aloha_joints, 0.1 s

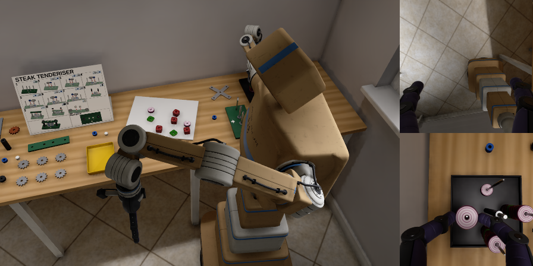R joints -23 39 79 65 44 -104 138, -124 -752 141, -34 -5 -94, -14 99 0, 31, tips 0 -23 146, 0 24 146. L joints 130 1 -147 48 -83 65 -151, 482 256 437, 0 0 -100, 0 -100 0, 126, tips 0 75 146, 0 -74 147. Torso joints 607. Base. Camera 347 701 1336, -6 -63 -77, -100 8 1
[2.266, 0.017, -2.568, 0.837, -1.454, 1.126, -2.634, 1.00, 0.000, 0.075, 0.146, 0.000, -0.074, 0.147, -0.395, 0.685, 1.373, 1.131, 0.772, -1.816, 2.417, 0.24, 0.000, -0.023, 0.146, 0.000, 0.024, 0.146, 0.607, 0.000, 0.000, 0.000]

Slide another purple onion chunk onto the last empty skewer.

[2.266, 0.017, -2.568, 0.837, -1.454, 1.127, -2.634, 1.00, 0.000, 0.075, 0.146, 0.000, -0.074, 0.147, -0.346, 0.673, 1.378, 1.082, 0.763, -1.742, 2.412, 0.12, 0.000, -0.019, 0.145, 0.000, 0.017, 0.144, 0.607, 0.000, 0.000, 0.000]
